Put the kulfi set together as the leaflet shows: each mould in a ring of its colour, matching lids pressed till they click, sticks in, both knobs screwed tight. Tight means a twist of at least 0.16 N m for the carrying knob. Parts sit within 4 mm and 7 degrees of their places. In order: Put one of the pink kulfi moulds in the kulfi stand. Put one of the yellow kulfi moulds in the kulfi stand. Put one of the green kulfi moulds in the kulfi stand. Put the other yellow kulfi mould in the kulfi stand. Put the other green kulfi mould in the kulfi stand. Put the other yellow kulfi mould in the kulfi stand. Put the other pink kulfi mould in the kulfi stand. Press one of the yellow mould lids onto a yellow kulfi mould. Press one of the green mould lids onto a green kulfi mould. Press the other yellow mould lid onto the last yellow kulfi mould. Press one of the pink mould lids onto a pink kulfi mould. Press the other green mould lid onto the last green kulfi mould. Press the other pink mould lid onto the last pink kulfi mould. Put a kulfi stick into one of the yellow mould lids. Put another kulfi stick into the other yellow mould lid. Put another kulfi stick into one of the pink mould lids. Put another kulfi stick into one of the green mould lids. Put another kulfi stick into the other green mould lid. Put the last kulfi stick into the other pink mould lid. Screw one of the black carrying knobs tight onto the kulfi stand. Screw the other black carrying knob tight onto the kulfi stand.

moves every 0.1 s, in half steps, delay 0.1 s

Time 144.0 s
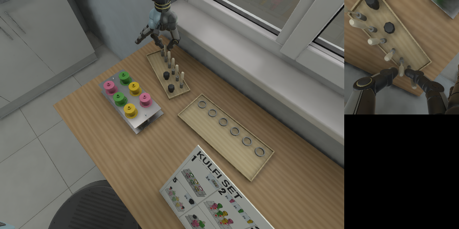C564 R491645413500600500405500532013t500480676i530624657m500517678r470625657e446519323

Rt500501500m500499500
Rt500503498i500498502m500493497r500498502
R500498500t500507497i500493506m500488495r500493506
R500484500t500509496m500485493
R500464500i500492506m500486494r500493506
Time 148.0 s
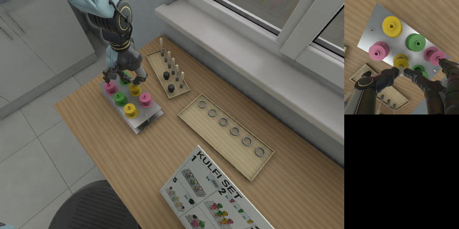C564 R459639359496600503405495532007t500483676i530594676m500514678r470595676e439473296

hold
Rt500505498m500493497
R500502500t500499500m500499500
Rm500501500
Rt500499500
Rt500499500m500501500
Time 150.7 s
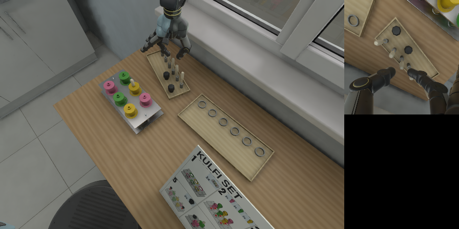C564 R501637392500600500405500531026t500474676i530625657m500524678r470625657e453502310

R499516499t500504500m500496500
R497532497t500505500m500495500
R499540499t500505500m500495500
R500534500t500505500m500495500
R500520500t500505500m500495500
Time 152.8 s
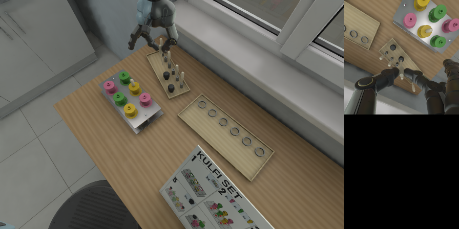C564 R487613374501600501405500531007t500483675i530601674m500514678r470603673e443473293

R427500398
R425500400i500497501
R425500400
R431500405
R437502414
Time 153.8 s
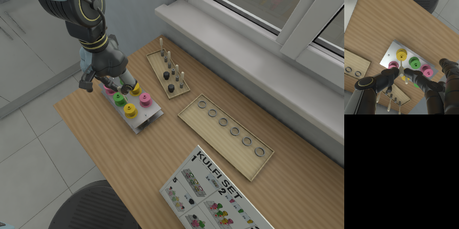C564 R457616333500600500405500531007t500483675i530595676m500514678r470603673e427451273

hold
hold
hold
R503506500497500503500
R504514501494500506500
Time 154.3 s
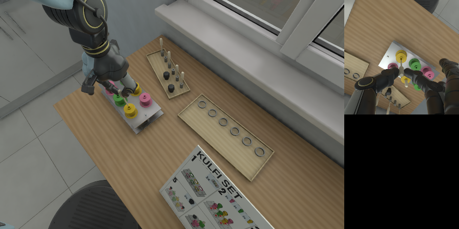C564 R457618332500600500405500531007t500483675i530595676m500514678r470603673e428453275

R504522501
R501528501
R500536500
R500548500
R500558500
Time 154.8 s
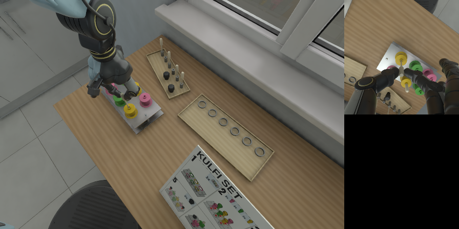C564 R457625333497600497405498531007t500483675i530595676m500514678r470603673e432457279

R500562500
R500550500
R500532500
R499514499
R499504499
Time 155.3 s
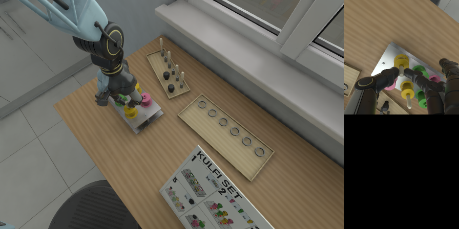C564 R458638333497600497405498531007t500483675i530595676m500514678r470603673e437465288

hold
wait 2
R500500500t500504498m500493497r500502499
R500502500t500501500m500499500r500501500
Rt500499500m500501500
Rt500499500
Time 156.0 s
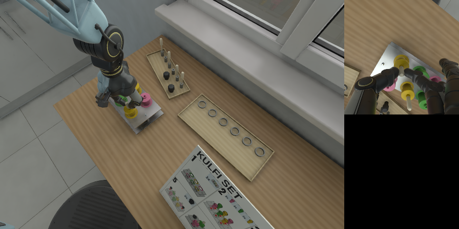C564 R457639333498600497405498531008t500483675i530595676m500515678r470604673e438465288

Rt500499500m500500499r500499501
R500498500t500498500i500502499m500501500r500500501
R500486500t500494500i500505497m500505500r500503498
R500470500t500491500i500516491m500509500r500510493
R504454501t500493500i500517490m500507500r500514490
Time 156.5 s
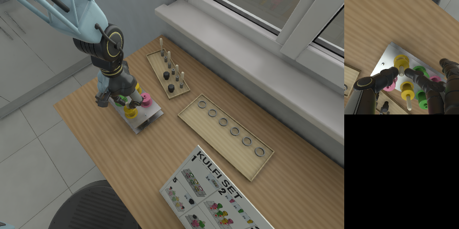C564 R457638333498600497405498531014t500480676i530597675m500517678r470601674e437465287

R513450510t500496500i500516490r500520485e484474474
R531466523t500499500i500513491e497492489
R550486538i500510492e517512503
R574498554501502499500i500508493r500505496e534530515
R591500565i500505496r500505496e541538522
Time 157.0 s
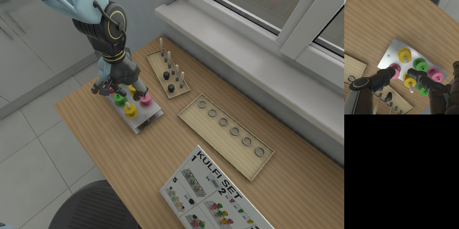C564 R463629337498600497405499531027t500474676i530619661m500524678r470617663e436462283

R596500571501500499500r500505496e545546526
R598502573i500502499r500505496e543550528
R598502573503500497500r500504496
R598500573
R596500571503500497500
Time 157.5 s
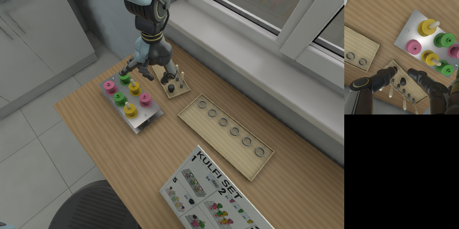C564 R488629355498600498405499532027t500474676i530625657m500524678r470622659e448474290

R591504565503500497500
R573520555
R552534539
R528540523
R513534510
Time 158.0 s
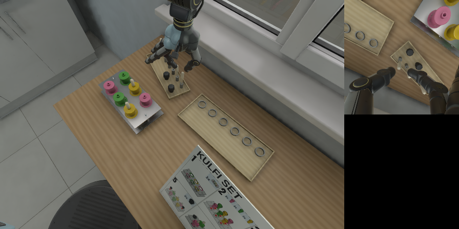C564 R509633371499600499405499532027t500474676i530625657m500524678r470624657e458491297

R503518503
hold
hold
R499500499501500499500
hold
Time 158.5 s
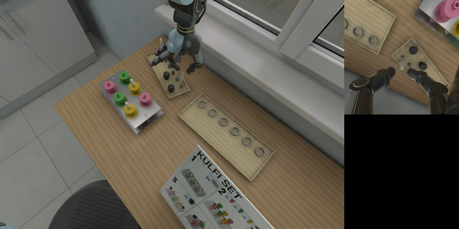C564 R511637372500600500405500532027t500474676i530625657m500524678r470624657e460494299

R500500500
R500502500t500502500m500499500
R499516501t500505500m500495500
R497532503
R497538503t500505500m500495500
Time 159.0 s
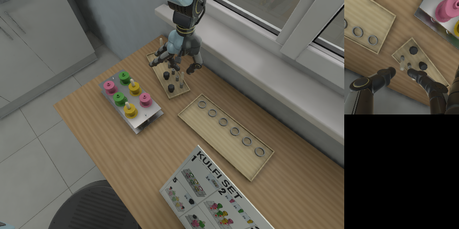C564 R511639372500600500405500532024t500475676i530625657m500523678r470624657e460495299

R499534501t500505500m500495500
R500520500t500505500m500495500
R500506500t500505500m500495500
Rt500505500m500495500
Rt500501499m500498499
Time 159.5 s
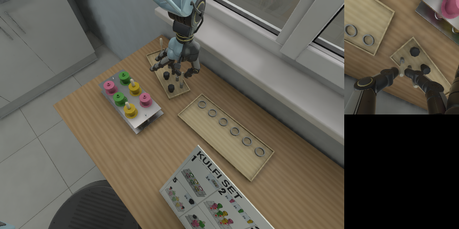C564 R511645373500600500405500532011t500482676i530625657m500516678r470624657e461499301

Rt500504498i500498502m500492497r500497503
R500498500t500507496i500494505m500487494r500493506
R500484500t500509496i500491508m500486494r500493506
R500464500t500509496i500492507m500486494r500492506
R496436499t500509497i500492506r500492506
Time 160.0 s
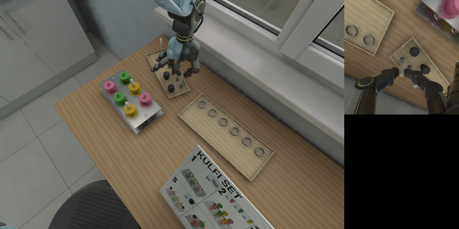C564 R511644373500600500405500532008t500483675i530620661m500514678r470619662e461498300

R492412494i500492506r500492506
R476396484i500494505r500492505
R457398469r500492505
R433412453i500499500r500492505
R415432440i500497502r500492505e436408456
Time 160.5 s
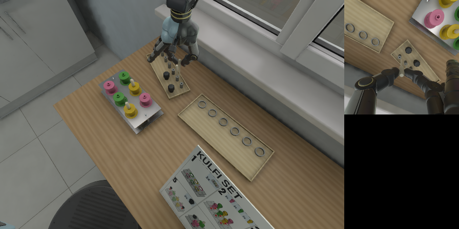C564 R506622369500600501405500532007t500484675i530608670m500514678r470607670e454482293

R402460433i500495503r500492504e436420459
R398484432
R404498432
R415502440i500498501r500496501
R434510455
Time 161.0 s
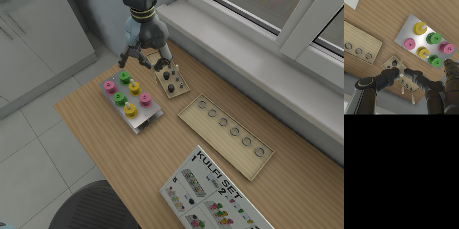C564 R482612353501600501405500532007t500484675i530603673m500514678r470597675e438461281

R455520471
R480530485i500498501
R494530494
R499520499
R500508500
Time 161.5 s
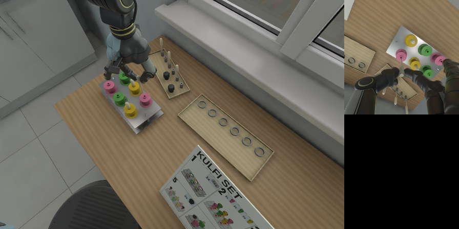C564 R471618346500600500405500532007t500484675i530601674m500514678r470594676e435459280

R500500500i500498501m500486494
hold
hold
R503506497501500501500
R504514496504500501500
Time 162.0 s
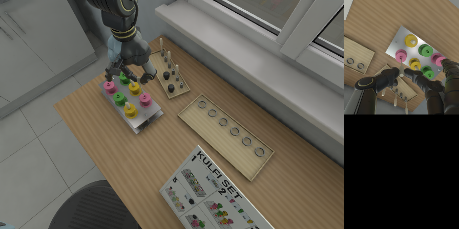C564 R471619346500600500405500532007t500484675i530599675m500514678r470594676e436460281

R504522496504500501500
R501528499
R500538500
R501550501
R501558501
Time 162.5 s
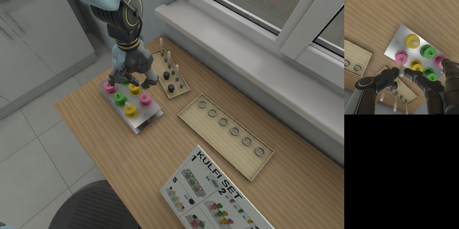C564 R472626345499600502405498532007t500484675i530599675m500514678r470594676e440463282

R500560500
R499548499
R499532499
R499514499
R500504500
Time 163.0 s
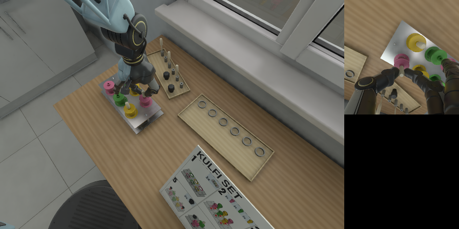C564 R472639345499600502405498532007t500484675i530599675m500514678r470594676e444471289

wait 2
R500500500t500504498m500493497
R500502500t500501500m500499500
Rt500499500m500501500
Rt500499500
Rt500499500m500500499
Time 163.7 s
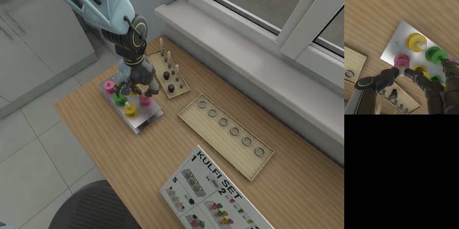C564 R472639345499600502405498532010t500483676i530599675m500516678r470594676e445471289

R500498500t500498500i500502499m500501500r500502499
R500486500t500494500i500503498m500505500r500504498
R500472500t500491500i500514491m500509500r500514493
R501456504t500493500i500518488m500507500r500522488
R507450510t500496500i500516489m500504500r500520488
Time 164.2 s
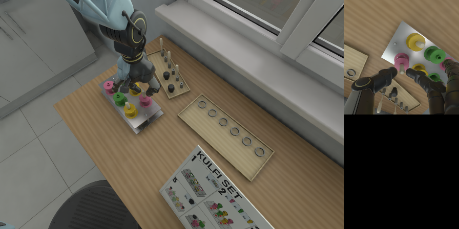C564 R472635345499600502405498532022t500476676i530607670m500522678r470602672e444469288

R521464524499502501500i500513490r500514490
R537484542497504500500r500509492
R555498563497504500500i500506495r500507494e515534533
R568500579499506499500e520546541
R575500586499506499500e526556544
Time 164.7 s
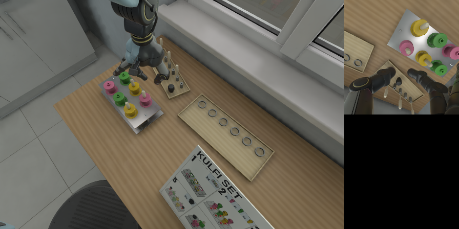C564 R481629356499600501406499534027t500474676i530624658m500524678r470623658e444470288

R578502586499506499500e527562543
R575502583499506499500e527566543
R568506579500508497500e523566541
R555520563e520564539
R540538547501504499500
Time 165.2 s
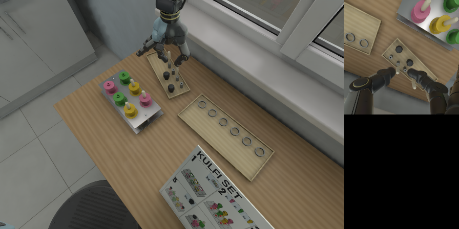C564 R500630378500600499408500540027t500474676i530625657m500524678r470624657e451487300

R522540526
R510532510
R501516501
hold
hold
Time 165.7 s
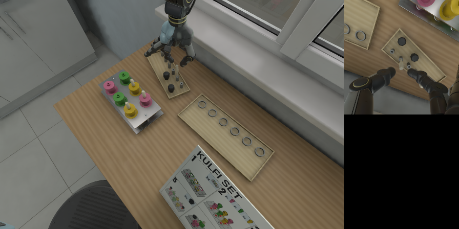C564 R505637382500600499409500541027t500474676i530625657m500524678r470624657e455498305

hold
R500516500t500501500m500499500
R500532500t500505500m500495500
R500540500
R500532500m500495500
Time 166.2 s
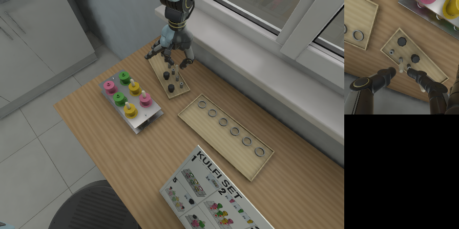C564 R505642383500600500409500541022t500476676i530625657m500522678r470624657e456499306

R500518500t500505500m500495500
R500506500t500505500m500495500
Rm500495500
Rt500505500m500495500
Rt500501500m500499500
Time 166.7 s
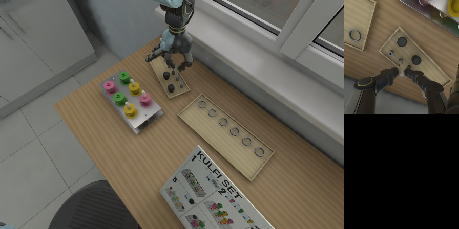C564 R505645382500600500409500541010t500482676i530625657m500516678r470624657e456502307

R500498500t500504498i500498502m500494497r500498502
R500486500t500507497i500493506m500488495r500493506
R499468501t500509496m500485493
R497438500i500492506m500486494r500492506
R493416496i500492506r500492506
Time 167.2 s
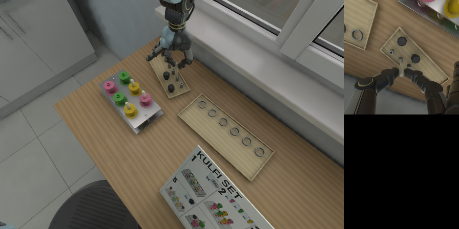C564 R505641383500600500409500541007t500483675i530619662m500514677r470619662e456500306

R479400487t500509497i500492506r500492506
R459398475i500492505r500492505
R436400462i500492505r500492505e464406443
R419404450i500492505r500492505e457402436
R408418442i500492505r500492505
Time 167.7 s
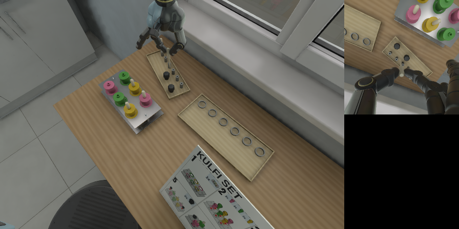C564 R494615377501600501409500541007t500483675i530607670m500514677r470607670e448480296

R398436440i500493504r500492505
R395464440
R396486439
R398500437i500498501
R396502439
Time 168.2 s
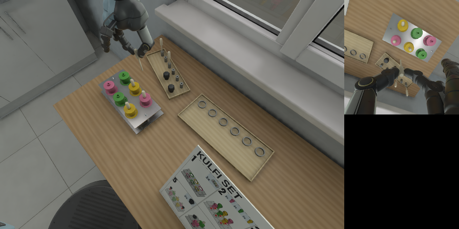C564 R468604361501600501409500541007t500483675i530599675m500514677r470598675e433459282

R402512442
R415526449
R437550461
R458566474
R479560487
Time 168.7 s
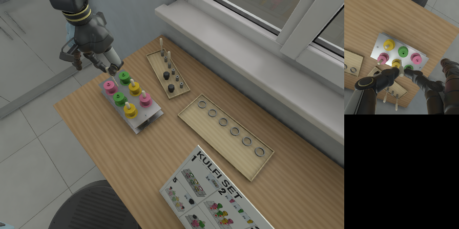C564 R446611347500600500409500541007t500483675i530598675m500514677r470598676e422451277

R494540497
R500520497
hold
R500500500
hold
hold
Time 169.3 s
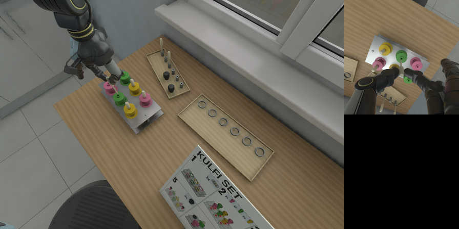C564 R445619346500600500409500541007t500483675i530598675m500514677r470598676e424455282

R500502500500500503500
R501506499500500506500
R501512499500500506500
R500520500
R499524501500500503500
R500528500
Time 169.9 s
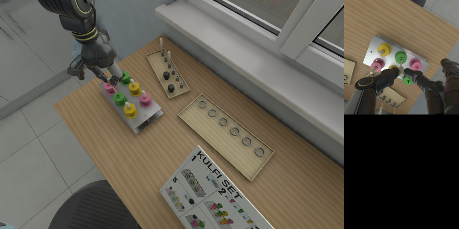C564 R445621346497600500409497541007t500483675i530598675m500514677r470598676e427457283

R501540499
R500552500
R500554500
R500550500
R501538499
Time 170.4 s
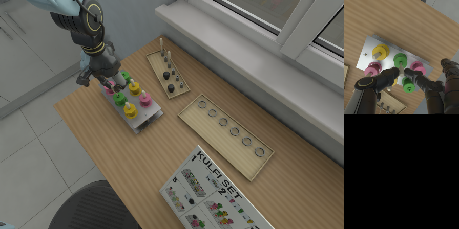C564 R445631346496600499409496541007t500483675i530598675m500514677r470598676e432464290

R500526500
R500512500
R500504500
hold
hold
